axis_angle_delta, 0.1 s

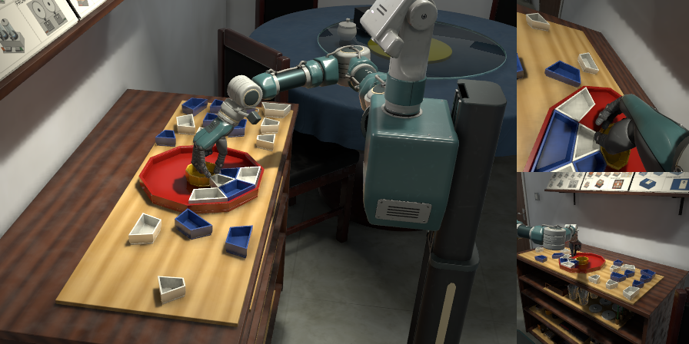R 487 -249 83, -4 0 -100, 84 54 -3, 11, tips 14 34 124, 23 60 126, 6 60 125, -10 42 58, -22 41 53. Base. Camera 174 1239 944, 11 -86 -49, -99 -14 3

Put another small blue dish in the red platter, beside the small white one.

position: 2.7 -3.3 1.3; rotation: -0.04 -0.10 -0.99 6.0; gripper: 1.3; thumb: 0.0 -0.1 0.0; index: 0.0 0.1 0.0; middle: 0.0 0.1 0.0; ring: 0.0 -0.1 0.4; little: 0.1 -0.1 0.4
base: 0.0 0.0 0.0
